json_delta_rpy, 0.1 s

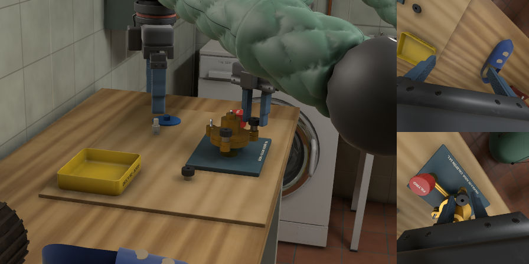R 516 -368 102, 0 0 -100, -68 74 0, 34. L 764 -57 248, 0 0 -100, 0 100 0, 110. Camera 854 987 553, -15 -93 -33, -99 14 4

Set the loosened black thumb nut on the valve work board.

{"right": {"position": {"x": 0.3, "y": -0.4, "z": 0.1}, "rotation": {"roll": 0.0, "pitch": 0.0, "yaw": -11.8}}}
